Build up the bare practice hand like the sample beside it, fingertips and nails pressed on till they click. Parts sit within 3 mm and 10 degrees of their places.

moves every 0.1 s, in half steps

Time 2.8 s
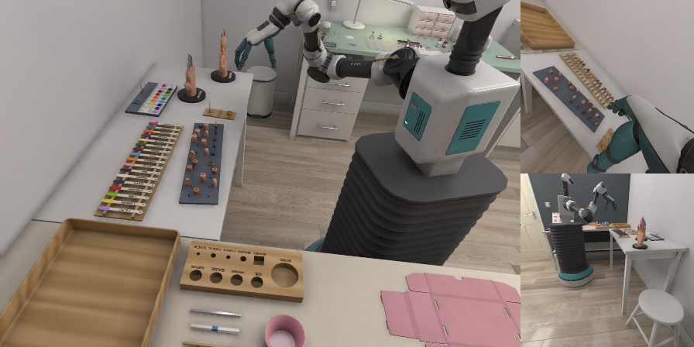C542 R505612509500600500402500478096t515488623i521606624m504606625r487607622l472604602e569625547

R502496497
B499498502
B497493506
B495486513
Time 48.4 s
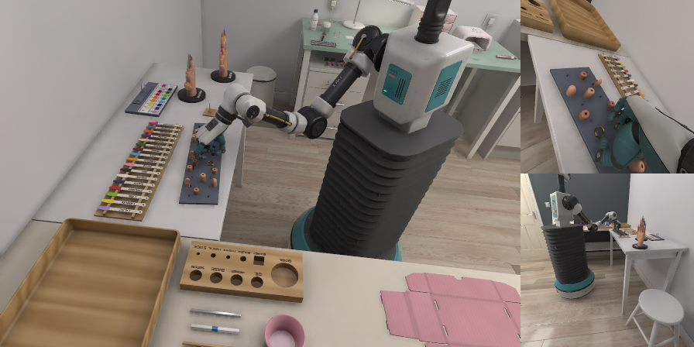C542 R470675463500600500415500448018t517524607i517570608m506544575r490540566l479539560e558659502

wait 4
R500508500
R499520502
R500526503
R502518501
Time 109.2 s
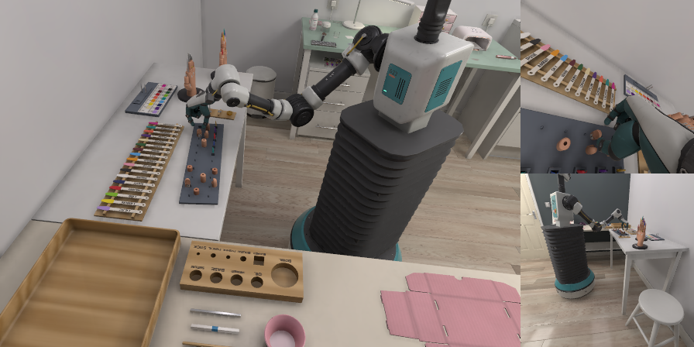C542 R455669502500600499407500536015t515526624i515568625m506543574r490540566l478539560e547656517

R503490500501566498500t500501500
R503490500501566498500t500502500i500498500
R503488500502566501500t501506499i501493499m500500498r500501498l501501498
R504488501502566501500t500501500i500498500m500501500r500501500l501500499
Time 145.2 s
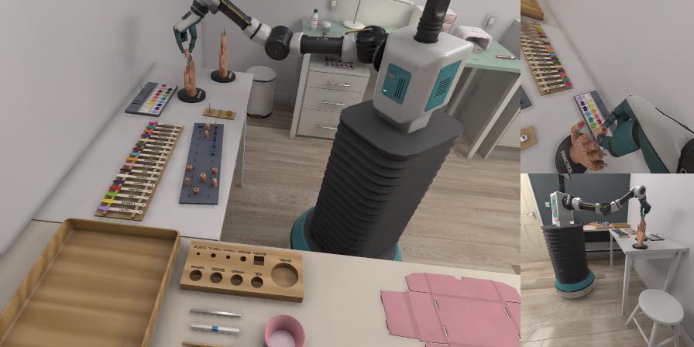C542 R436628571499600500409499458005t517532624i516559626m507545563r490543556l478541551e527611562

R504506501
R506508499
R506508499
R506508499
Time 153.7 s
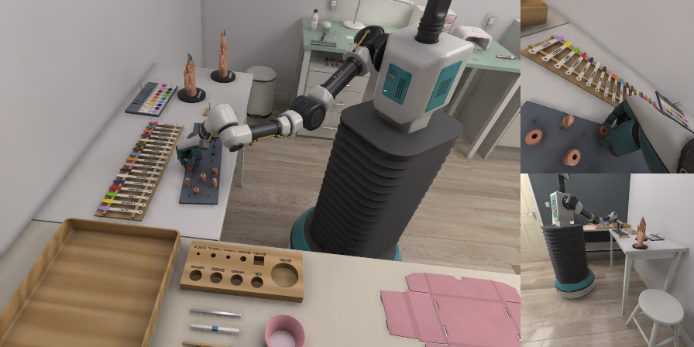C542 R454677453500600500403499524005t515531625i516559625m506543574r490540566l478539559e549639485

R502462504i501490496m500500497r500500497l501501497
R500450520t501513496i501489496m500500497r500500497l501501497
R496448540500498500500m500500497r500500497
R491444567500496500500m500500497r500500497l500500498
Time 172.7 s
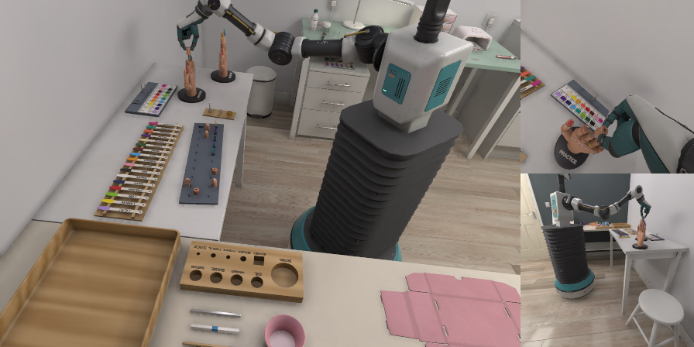C542 R437628577499600499400499499004t515533624i516559625m507545563r490542556l478542551e531618567

hold
R506510499
R506526499
R506534499
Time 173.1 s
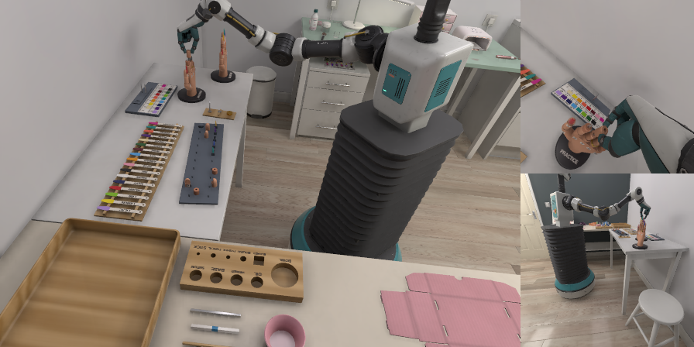C542 R437632577499600500400499500004t515533624i516559625m507545563r490542556l478542551e532620568

R504528498t501508498i501492498
R503516500t500503499i500497499
R504506498t500499500i500501500
Rt500497500i500503500
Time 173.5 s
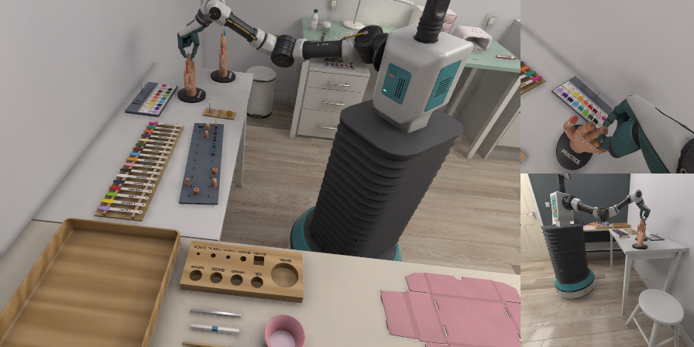C542 R437636577499600500400499500006t515532624i516561626m507545563r490542556l478542551e534622570

Rt500495500i500504500
Rt500496500
Rt500498500i500503500m500500502r500499502l500499501
R503494500i499503500m500499507r501497503l501497503
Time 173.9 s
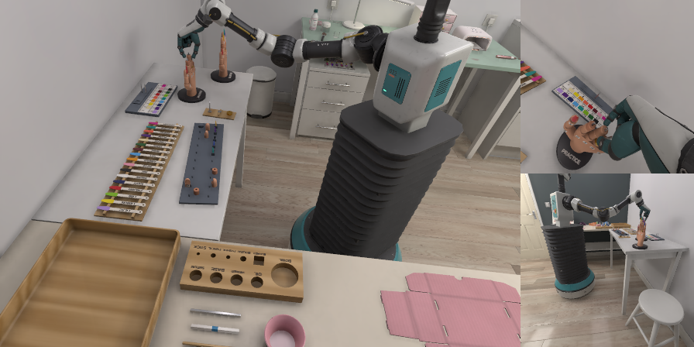C542 R437636577499600500400499499012t515528624i516565625m507544564r490541557l478541552e534622570

R503478500m500498508r500499506l501498505
R504462498t500499501m500498505r500500504l500499503
R506454495m500499503r500499503l500500502
R508458486500498500500t500498500i500501500m500500502r500500502l500500502
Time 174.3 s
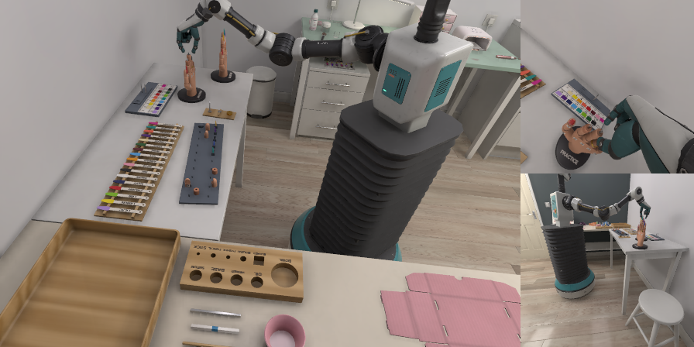C542 R437630577499600499400499500013t515527625i515567626m507542571r490540562l478539556e532620568

R515470464500496500500r500500502
R521486440500494500500m500501502r500500502
R528500418500492500500r500500502l501500502
R532508403500490500500r500500502
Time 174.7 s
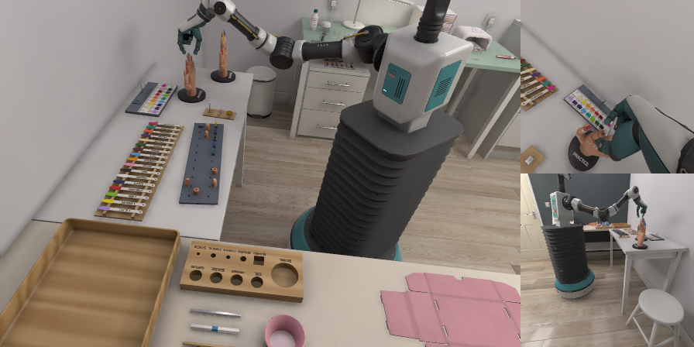C542 R441628564499600500400499495015t515526624i515568626m507543573r490540565l479539558e533623567

R534514397500490500500m499501501
R534518397500488500500l500500501
R535520400500488497500
R533520399500486497500
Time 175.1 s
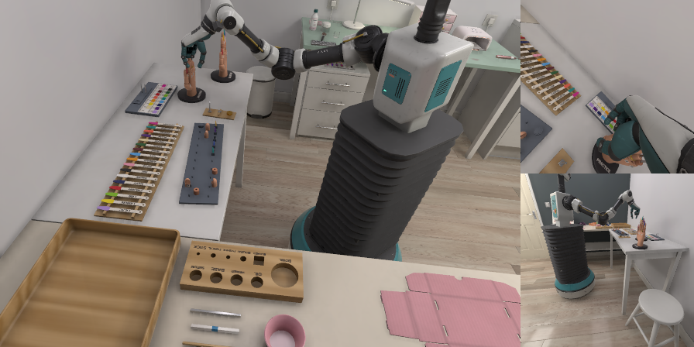C542 R448632543499600500401499487015t515526624i515568626m506544574r490540566l479539560e534631562

R533522399498486499500
R533524399500484500500
R533524399500484500500
R533524399500484500500
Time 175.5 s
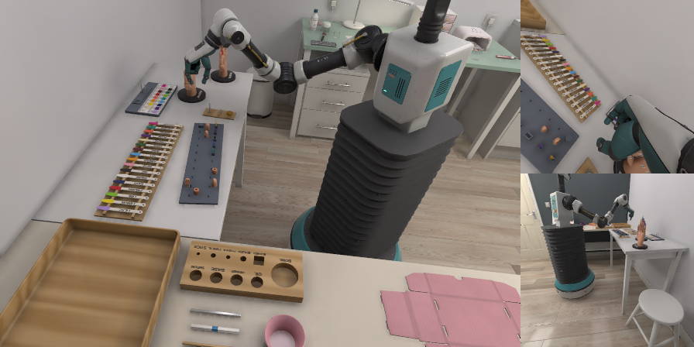C542 R454638522499600500403499476015t515526624i515568626m506544574r490540566l479539560e535640549

R532526401500486500500
R533528399500484500500
R533528399500484500500
R533528402500486500500
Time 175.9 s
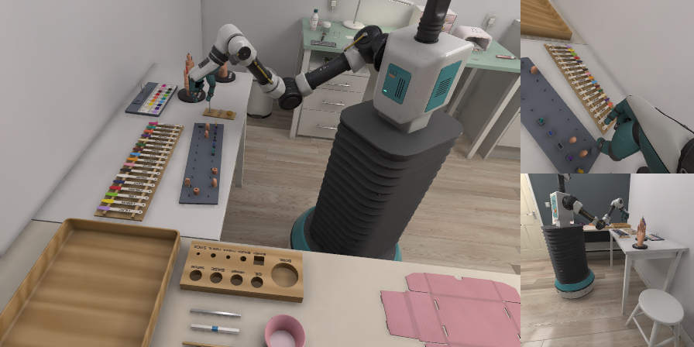C542 R460644502499600500406499466015t515526624i515568626m506544574r490540566l479539560e538648533

R533530402501486498500
R531530402501486498500
R531530402500486500500
R532532403500486500500
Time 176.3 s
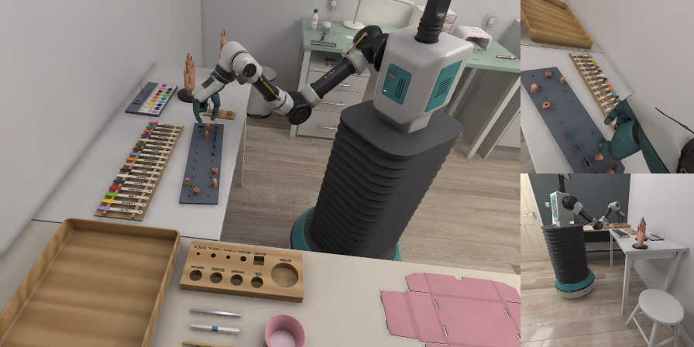C542 R466651482500600500410500457015t515526624i515568626m506544574r490540566l479539560e544652514

R534536405500488500500
R532536403500488500500
R530538407500490500500
R528538412500492500500
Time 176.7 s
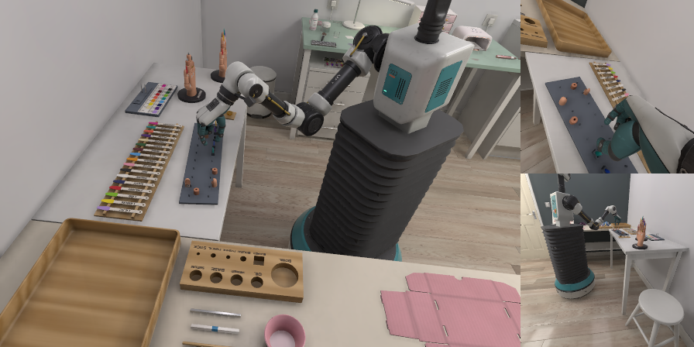C542 R472659462500600500414501450015t515526624i515568626m506544574r490540566l479539560e553654499

R525538426500494500500
R521536443
R514530463
R509524479
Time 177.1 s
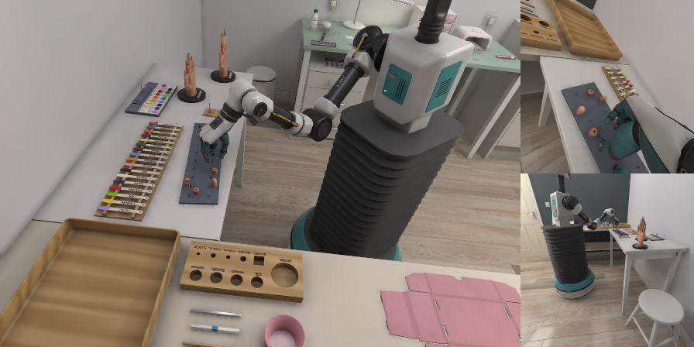C542 R475667452501600501415501448015t515526624i515568626m506544574r490540566l479539560e559654492

R505514491
R503506500
hold
hold
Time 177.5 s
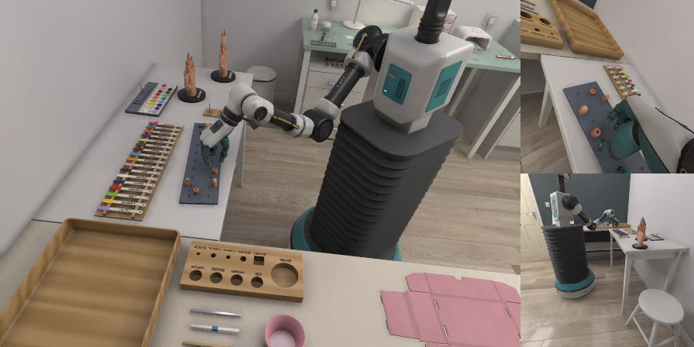C542 R475669451501600501415501448015t515526624i515568626m506544574r490540566l479539560e561655492

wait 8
R500498500
hold
hold
hold
hold
hold
hold
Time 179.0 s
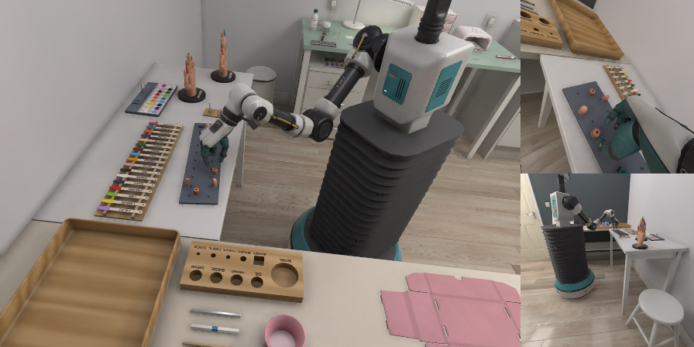C542 R475669451500600500415501448015t515526624i515568626m506544574r490540566l479539560e560655492

R504512498
R504526498499498502500
R503534500
R502530501t500504500i500494500
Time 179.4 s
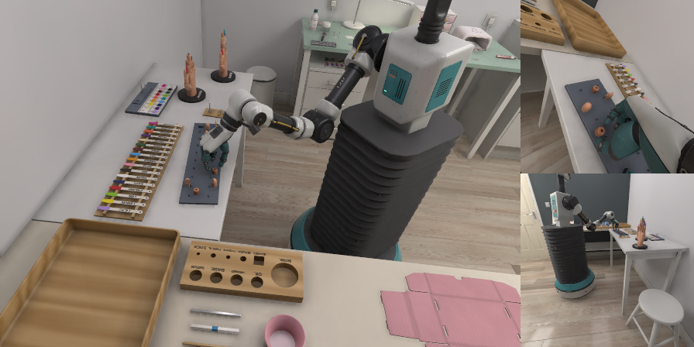C542 R475675451500600500415500447015t515526624i515568626m506544574r490540566l479539560e562657493

R503518500
R503508500i500494500
Rt500504501i500494500
Ri501494500
